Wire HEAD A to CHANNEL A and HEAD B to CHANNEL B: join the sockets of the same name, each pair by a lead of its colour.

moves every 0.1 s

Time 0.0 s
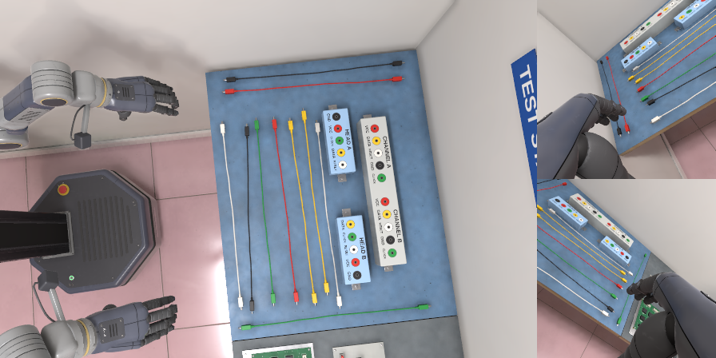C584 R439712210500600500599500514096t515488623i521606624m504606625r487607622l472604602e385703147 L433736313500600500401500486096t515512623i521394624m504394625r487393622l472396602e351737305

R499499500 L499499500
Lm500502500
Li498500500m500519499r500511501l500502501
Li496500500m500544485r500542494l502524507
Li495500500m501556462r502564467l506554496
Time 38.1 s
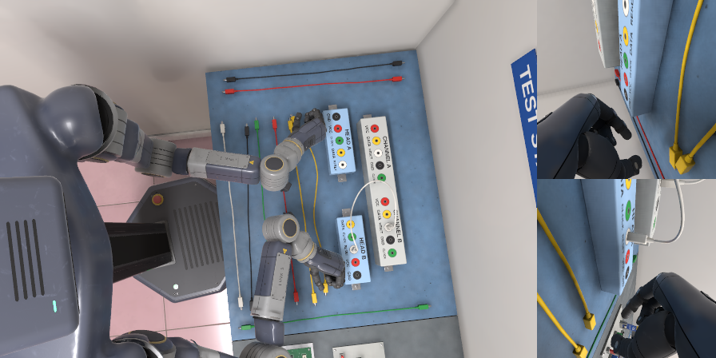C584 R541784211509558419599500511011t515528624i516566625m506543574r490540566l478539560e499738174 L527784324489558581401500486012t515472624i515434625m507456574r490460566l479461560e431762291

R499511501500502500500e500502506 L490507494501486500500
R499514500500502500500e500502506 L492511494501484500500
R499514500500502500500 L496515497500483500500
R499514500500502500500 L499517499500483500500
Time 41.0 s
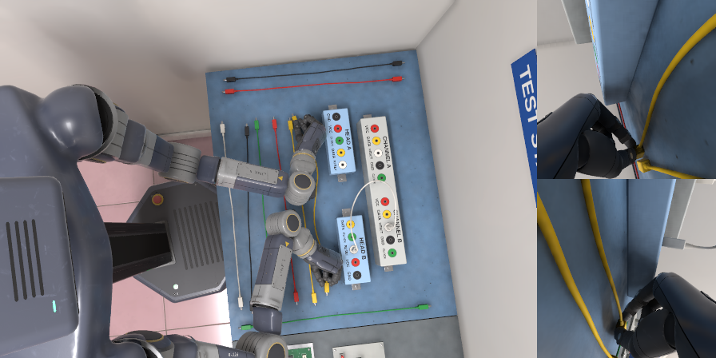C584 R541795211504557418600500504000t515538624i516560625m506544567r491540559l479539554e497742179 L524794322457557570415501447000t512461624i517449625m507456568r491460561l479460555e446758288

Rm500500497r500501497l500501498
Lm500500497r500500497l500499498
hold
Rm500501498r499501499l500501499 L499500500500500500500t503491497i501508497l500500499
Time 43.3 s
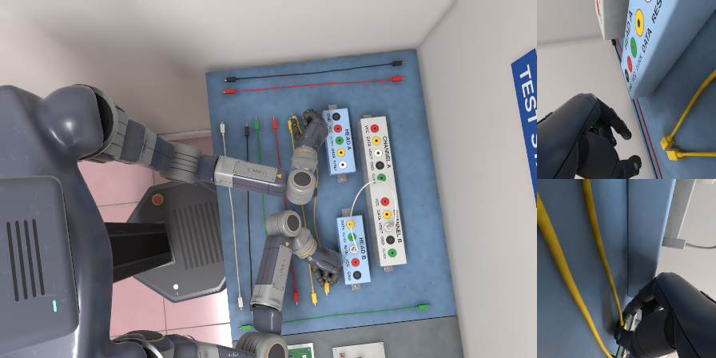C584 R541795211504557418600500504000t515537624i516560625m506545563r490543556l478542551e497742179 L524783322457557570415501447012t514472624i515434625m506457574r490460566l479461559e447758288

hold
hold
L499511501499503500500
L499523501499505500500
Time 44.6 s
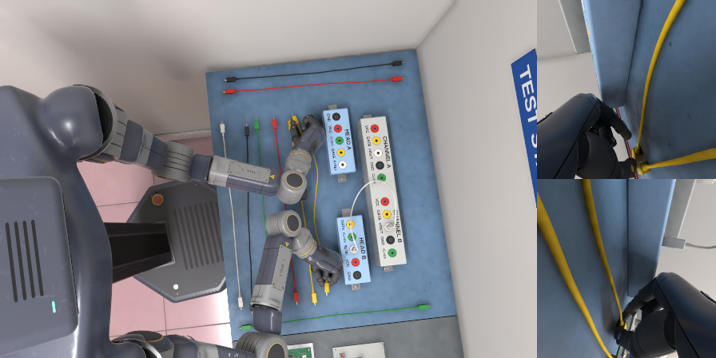C584 R541795211504557418600500504000t515537624i516560625m506545563r490543556l478542551e497742179 L524794322465557574409500457012t508472623i515434625m506457574r490460566l479461559e442760289

L498502501t508496501i500505500
L498501501t507495501
Lt507494500i501505500
L498500501t507493500i501505500
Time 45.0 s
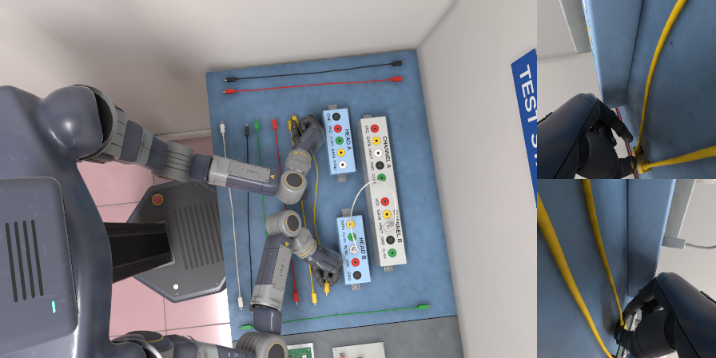C584 R541795211504557418600500504000t515537624i516560625m506545563r490543556l478542551e497742179 L524794322465557574410499457006t509469624i516440626m506457574r490460566l479461559e442760289

Lt507493500i501505500
L499501501t506494500i500505500
L499501501t505496500i500505500
L499500501t504496501i500505500
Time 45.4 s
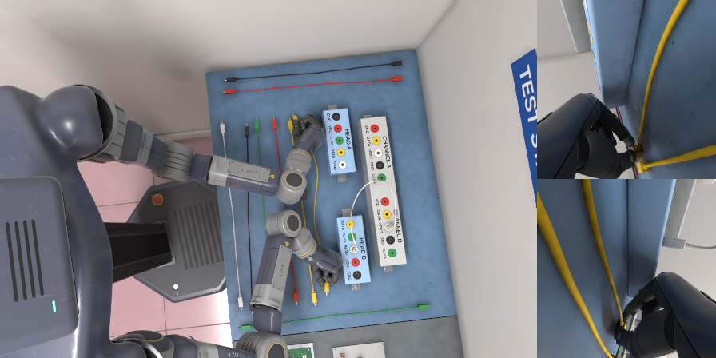C584 R541795211503557418600500504000t515537624i516560625m506545563r490543556l478542551e497742179 L524794322465557574410500457000t511463624i516446626m506457574r490460566l479461559e442760289

L498499501i500505499
Lt504495500i500502499
Lt504496499i501505499
Lt504492497i501509497m500500498r500500498l500500499
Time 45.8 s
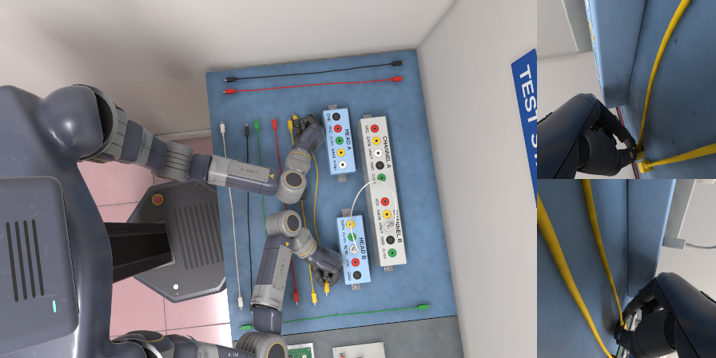C584 R541795211503557418600500504000t515537624i516560625m506545563r490543556l478542551e497742179 L524794322465557574410500457000t512461625i516447626m506457574r490460566l479461559e441760289

Lt504489495i502513495m500500497r500500497l500500497
Lt504488495i502513495m500500497l501500497
L499500500t503491497i501509497l501500499
Lt501497500i500502500m500500501r500500501l500500501
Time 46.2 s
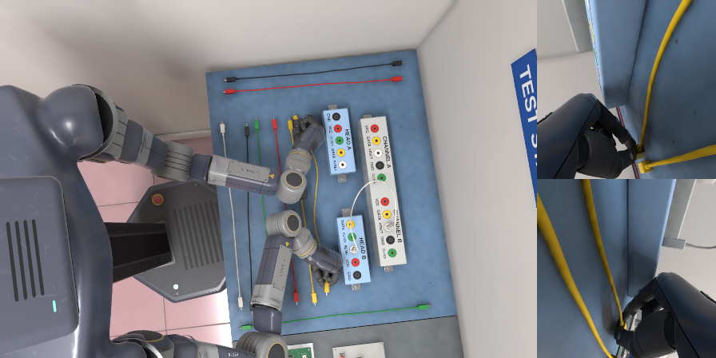C584 R541795211503557418600500504000t515537624i516560625m506545563r490543556l478542551e497742179 L524793322465557574410500457000t512461624i517449625m506457571r490460563l479461557e441760289

Lt500501500i500498500m500500502r500500502
L499499501t500502500i499497500l500500502
L499498501t500504500i499496500l500500501
L499497500t500505500i499495500
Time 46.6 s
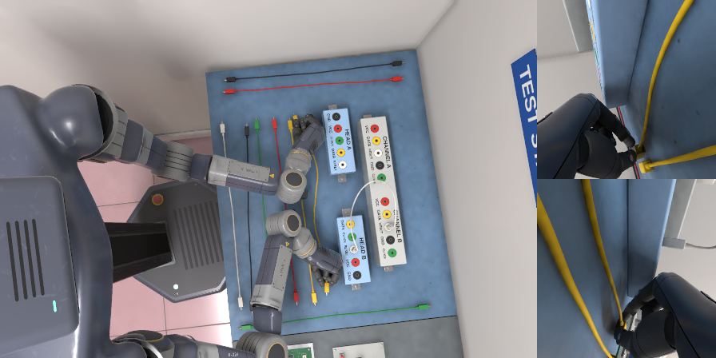C584 R541795211503557418600500504000t515537624i516560625m506545563r490543556l478542551e497742179 L524793322465557574410500457000t511464624i516445626m506457573r490460565l479461559e441760289

L499494500t502511500i499488500
L499487500t503508500m500500501l500500501
L499481500r500500501
L499478500
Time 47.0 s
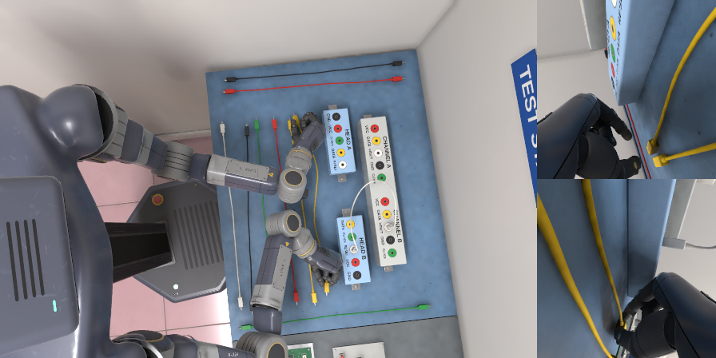C584 R541795211503557418600500504000t515537624i516560625m506545563r490543556l478542551e497742179 L524787322465558574410500457012t514472624i515435626m506457574r490460566l478461560e441760289

L499479500t501500500
L499487500
Rt503509498
hold
hold
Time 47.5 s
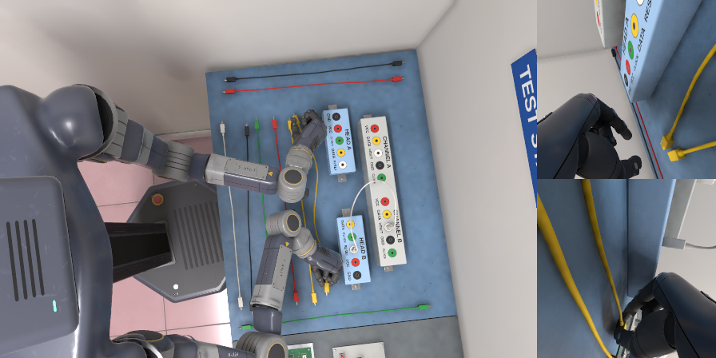C584 R541795211503557418600500504000t515537624i516560625m506545563r490543556l478542551e497742179 L524783322465557574410500457012t514472624i515434626m506457574r490460566l478461560e442760289

L500511500500501500500
L501523500
L500525500500501499500
L500520500500502499500
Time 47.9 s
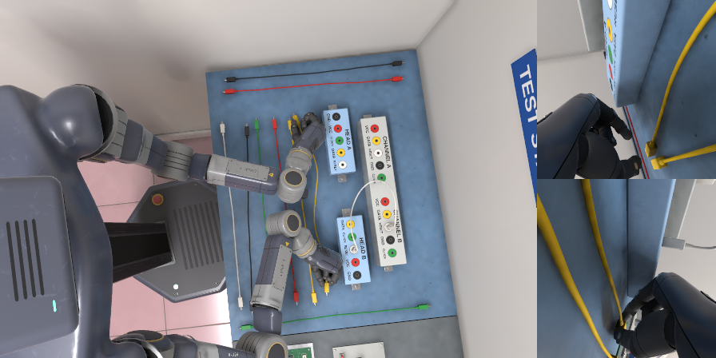C584 R541795211503557418600500504000t515537624i516560625m506545563r490543556l478542551e497742179 L524790322466557574409500458012t514472624i515434626m506457574r490460566l478461560e441760289

L499515500500502500500
L499510500500502500500
Lt504500501
L498504501t508500501
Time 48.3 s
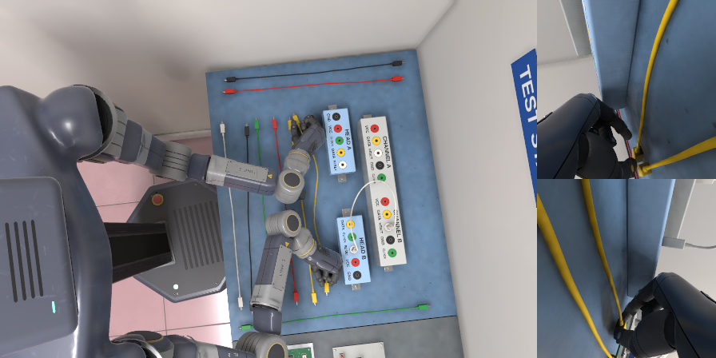C584 R541795211504557418600500504000t515538624i516560625m506545563r490543556l478542551e497742179 L525794322468557576408500461012t508472623i515434626m506457574r490460566l478461560e440760290

Lt510500501
Lt512500501
Lt510495501i500505500
L498502501t508495501
Lt507494501i500506500
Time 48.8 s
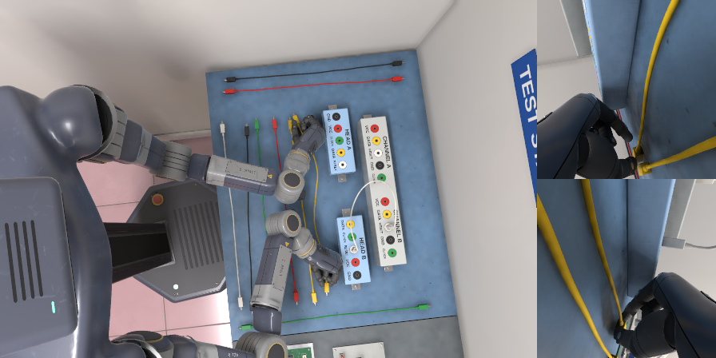C584 R541795211504557418600500504000t515537624i516560625m506545563r490543556l478542551e497742179 L525794322468557576408500461007t509469624i515438626m506457574r490460566l478461560e441760290

L498501502t507493500i501506500
Lt506495500i501506500
Lt505495500i500506500
L499500501t505495500i501506500
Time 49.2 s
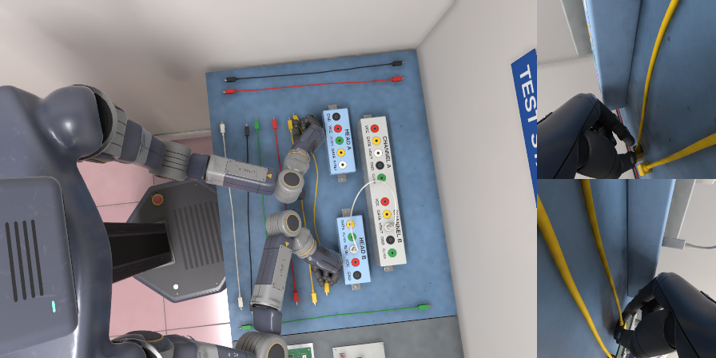C584 R541795211504557418600500504000t515537624i516560625m506545563r490543556l478542551e497742179 L524794322468557575408500461000t510464624i516445626m506457574r490460566l478461560e440760290

Lt505494500i501505499
Lt505494500
Lt504496499
Lt505494498i501506498m500500499r500500499l501500499
Lt505490497i501511497m500500497r500500497l501500497
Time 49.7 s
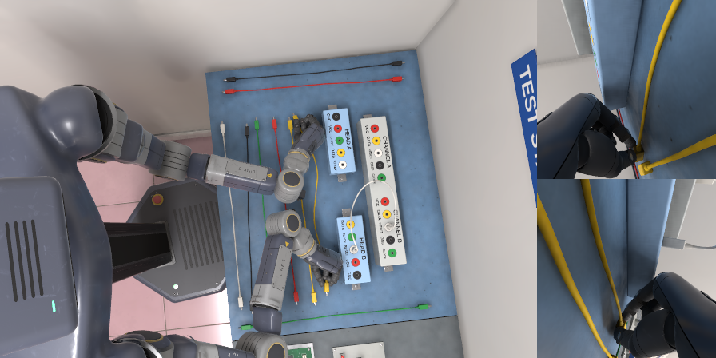C584 R541795211504557418600500504000t515537624i516560625m506545563r490543556l478542551e497742179 L524794322468557575408500461000t511463625i517448625m506457574r490460566l478461560e440760290

Lt505487496i502513496
L499500500t504490497i501509497
Lt502497499i501502499m500500501r500500501l500500501
Lt500501500i500497500m500500502r500500502
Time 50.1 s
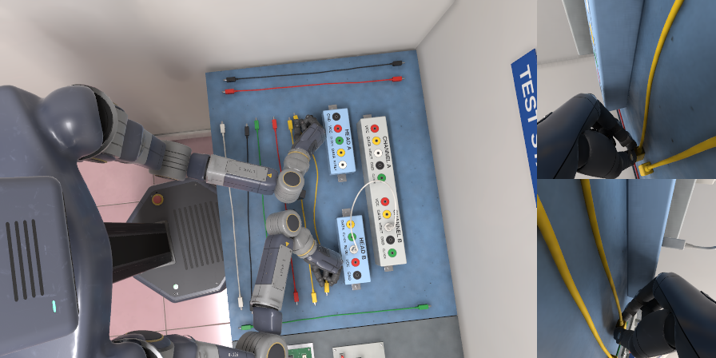C584 R541795211503557418600500504000t515537624i516560625m506545563r490543556l478542551e497742179 L525794322468557575408500461000t511463625i517451625m506457571r490460563l479461557e440760290

Lt500502500i500495501l500500502
L498499500t500503500i499493501
L498497501t501504500i499492500
L499494501t503511500i497480500m500500501
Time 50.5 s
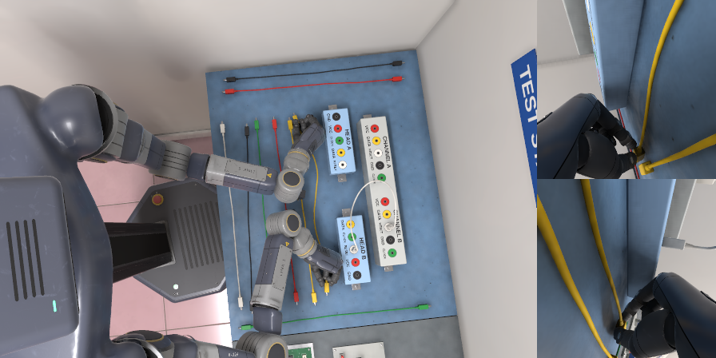C584 R541795211503557418600500504000t515537624i516560625m506545563r490543556l478542551e497742179 L524793322468557575408500461000t510466624i517447626m506457573r490460565l479461559e440760290

L500487500t504508500i498486499r500500501
L500480500t503504500i498491500
L499478500t502500500i500499500
L499479500
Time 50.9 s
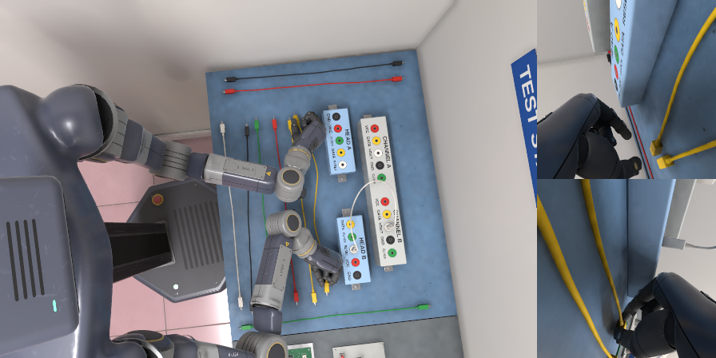C584 R541795211503557418600500504000t515537624i516560625m506545563r490543556l478542551e497742179 L524786322468558575408500461013t514473624i515434626m506457574r490460566l479461559e440760290

L499487500
hold
hold
L499511500
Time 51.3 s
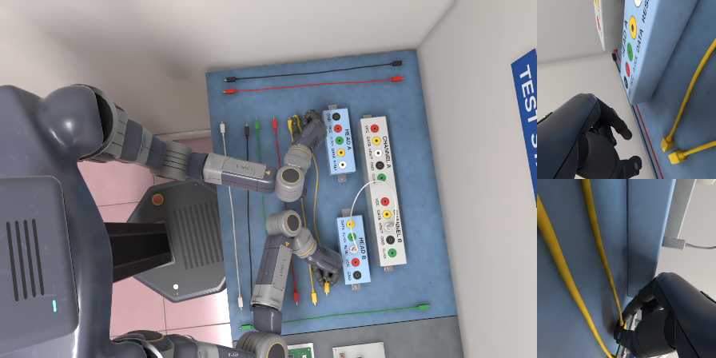C584 R541795211503557418600500504000t515537624i516560625m506545563r490543556l478542551e497742179 L524783322468557575408500461012t514473624i516434625m506457574r490460566l479461559e441760290

L499522499
L499524500
L500520500500501500500
L500515500
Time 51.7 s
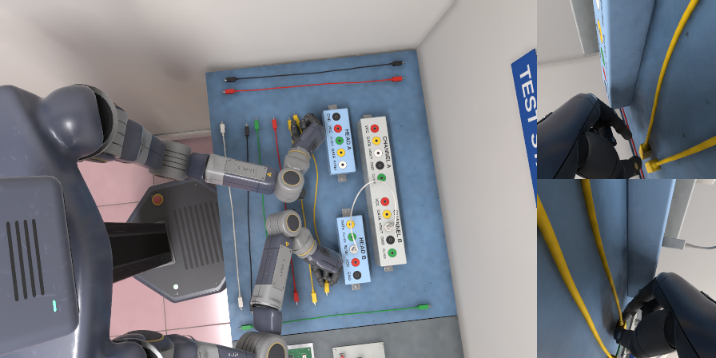C584 R541795211503557418600500504000t515537624i516560625m506545563r490543556l478542551e497742179 L524792322468557575408500461012t514473624i516434625m506457574r490460566l479461559e440760290

L499510500
L499507500t505500500
Lt508500501
Lt511500501
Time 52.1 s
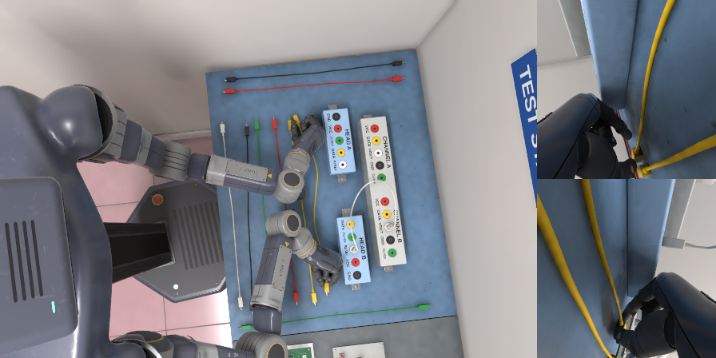C584 R541795211504557418600500504000t515537624i516560625m506545563r490543556l478542551e497742179 L525794322468557576408500462013t507473624i516434625m506457574r490460566l479461559e440760290

Lt513499501
Lt511494501i500504500
L498502501t509494501i500505500
L498501501t508493500
L498500501t507493500i500505500
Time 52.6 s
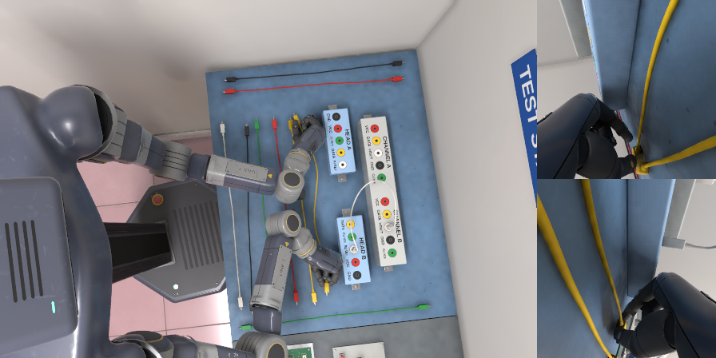C584 R541795211504557418600500504000t515537624i516560625m506545563r490543556l478542551e497742179 L525794322468557576408500462004t510467624i516438625m506457574r490460566l479461559e440760290

L498500501500500499500t505495500i500505500
Li501505500
Lt505495500i501506500
L499500501t505494500i501505500
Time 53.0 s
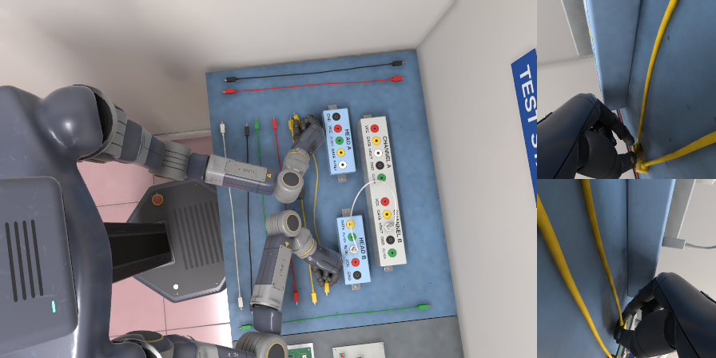C584 R541795211504557418600500504000t515537624i516560625m506545563r490543556l478542551e497742179 L524794322469557576408500462000t511465624i516444626m506457574r490460566l479461559e440760290

Lt504494500i500505500
Lt504493500i500501500
Lt504495499i500504499
L499500501t504492497i501508497m500500498r500500498l500500499
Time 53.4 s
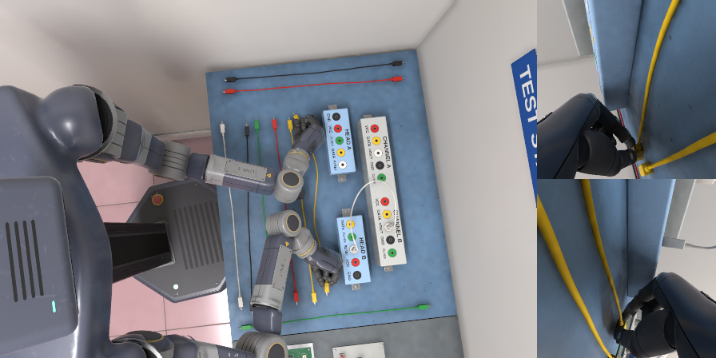C584 R541795211503557418600500504000t515537624i516560625m506545563r490543556l478542551e497742179 L524794322469557576408500462000t511462625i516446626m506457574r490460566l479461559e440760290

Lt505488495i502513495m500500497r500500497l500500497
Lm500500497l501500497
Lt505487496m500500497r500500497
Lm500500497r500500497l501499498
